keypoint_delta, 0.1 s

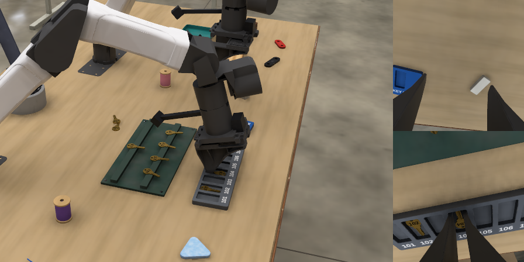R 53 666 893, 28 96 -6, 24 -1 97, 13. L 62 567 1189, 1 100 -1, 31 0 95, 75. Camera 684, 2 54 84, 100 -4 0

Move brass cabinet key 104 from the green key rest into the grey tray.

R500500500496500492500500507 L500500500
